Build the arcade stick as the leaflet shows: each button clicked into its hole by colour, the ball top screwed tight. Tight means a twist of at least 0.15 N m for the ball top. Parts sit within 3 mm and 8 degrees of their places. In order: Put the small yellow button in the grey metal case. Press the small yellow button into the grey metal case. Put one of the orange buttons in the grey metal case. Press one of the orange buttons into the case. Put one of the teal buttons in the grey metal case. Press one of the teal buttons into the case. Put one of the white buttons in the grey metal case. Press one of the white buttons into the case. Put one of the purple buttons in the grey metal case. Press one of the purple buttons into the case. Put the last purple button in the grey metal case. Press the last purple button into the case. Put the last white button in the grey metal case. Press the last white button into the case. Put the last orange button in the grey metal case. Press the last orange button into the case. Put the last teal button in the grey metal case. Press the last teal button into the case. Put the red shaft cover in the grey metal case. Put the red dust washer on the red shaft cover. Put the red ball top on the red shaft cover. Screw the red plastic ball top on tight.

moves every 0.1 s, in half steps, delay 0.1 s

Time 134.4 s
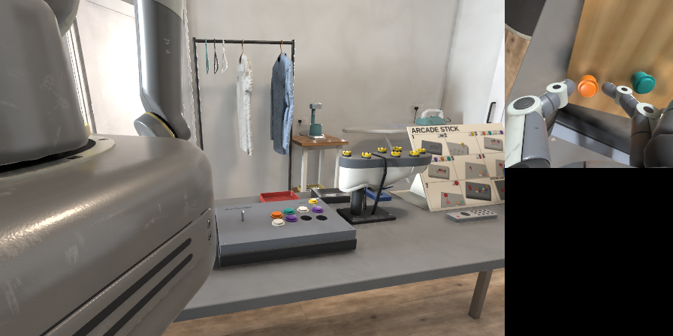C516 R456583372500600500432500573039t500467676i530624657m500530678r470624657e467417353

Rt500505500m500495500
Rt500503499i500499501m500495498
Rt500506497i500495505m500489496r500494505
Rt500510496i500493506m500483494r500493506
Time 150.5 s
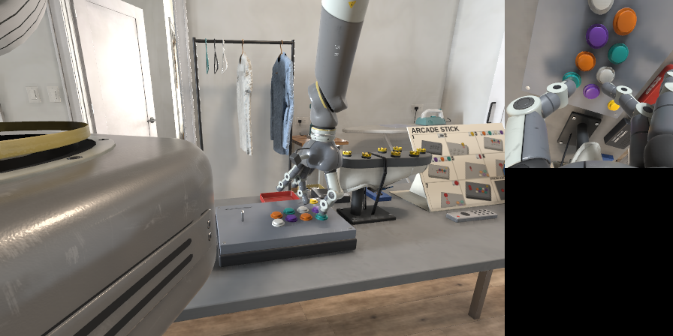C516 R541568412495600508446490584039t500468676i530614666m500530678r470614666e527434335

R498520501r500506495
Rt500499501r500505496
Rr500505496
Rt500498502i500506495r500505496
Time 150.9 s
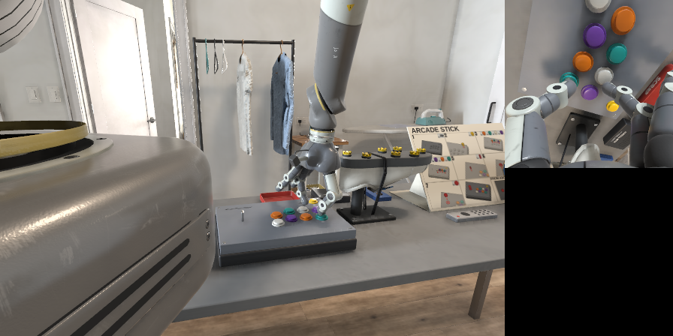C516 R541569412496600508446491584039t500469675i530616665m500530678r470616664e527435335

R498514501r500505496
R497496503498500501500r500505496
R493476504493500498500t500501502i500507494m500495500r500505495
R476462505490500494500t500504500
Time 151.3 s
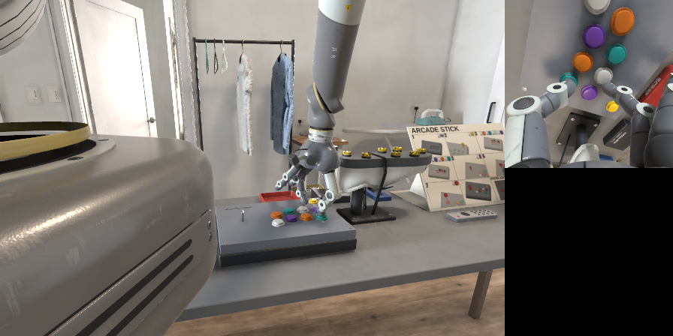C516 R540569413496600506446493584040t500467676i530619662m500530678r470621660e527434336

R453462503490500493500t500506500m500495500e463472517
R429476505t500506500m500495500e461472515
R413488508t500506500m500496500e459474516
R403494508t500504499m500494499r500504496e457476518
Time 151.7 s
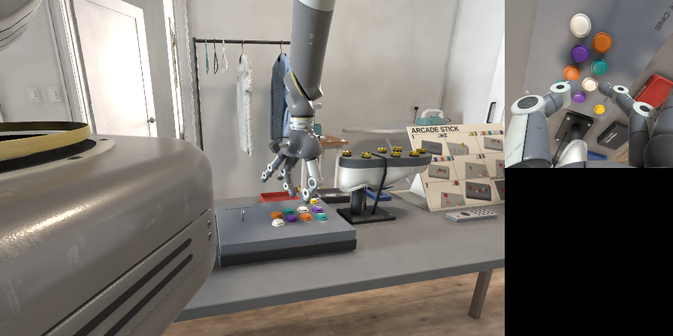C516 R528562414500600500446499584028t500473676i530624657m500524678r470620661e519428339

R396496508t500502500m500498500r500505496e456480521
R394500509t500501500r500503497
R394502509
R396504508r500505496
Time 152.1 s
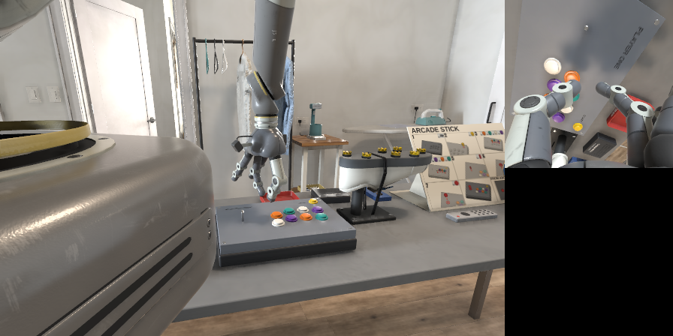C516 R505562415500600500446500584022t500476676i530625657m500521678r470620661e509424344

R396504508r500505496
R396506508
R397508510r500503497
R396510508
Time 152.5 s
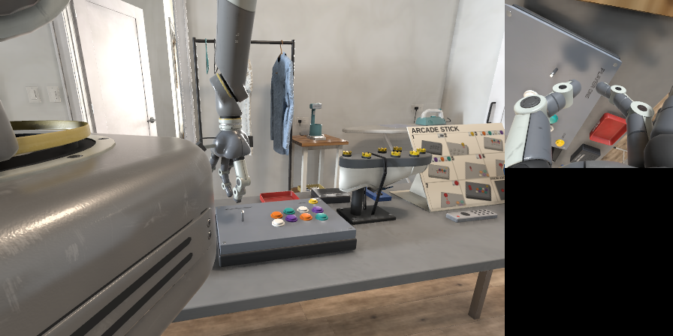C516 R482563417500600500446500584022t500476676i530625657m500521678r470623658e497422349

R396510506
R394506500
R395504494e450502516
R396502494
